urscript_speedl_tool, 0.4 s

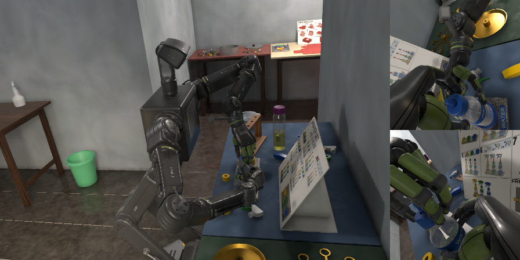R 126 733 1142, -36 35 87, 92 0 38, 47, tips 16 14 125, 24 76 125, 6 76 125, -10 43 56, -22 42 51. L 119 668 1150, 1 100 1, -35 0 94, 50, tips 15 -14 124, 23 -80 125, 6 -80 125, -10 -40 66, -21 -39 60. Base. Camera 1642, -5 41 91, 99 11 0

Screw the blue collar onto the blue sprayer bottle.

speedl(in_tool([0.000, -0.002, -0.001, 0.00, 0.00, 0.00]), a=5) # right
rq_move(170) # right
set_thumb([0.000, 0.000, 0.000]) # right
set_index([0.000, 0.000, 0.000]) # right
set_middle([0.000, 0.000, 0.000]) # right
set_ring([0.000, 0.000, 0.000]) # right
set_little([0.000, 0.000, 0.000]) # right
speedl(in_tool([0.003, -0.003, -0.001, 0.01, 0.02, -1.60]), a=5) # left
rq_move(121) # left
set_thumb([0.000, 0.000, 0.000]) # left
set_index([0.000, 0.000, 0.000]) # left
set_middle([0.000, 0.000, 0.000]) # left
set_ring([0.000, 0.000, 0.000]) # left
set_little([0.000, 0.000, 0.000]) # left
set_base([0.000, 0.000, 0.000])
